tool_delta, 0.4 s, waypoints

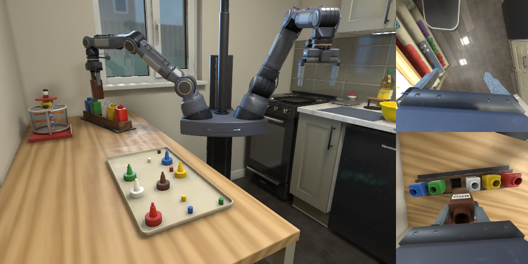R -599 143 1446, 1 100 -1, 72 -1 -69, 52. L 445 90 922, 0 100 0, 100 0 0, 110. Base. Camera 395, 0 29 96, 100 0 0

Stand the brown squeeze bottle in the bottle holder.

R526472569501500499495 L500500500500500500500 B500500500
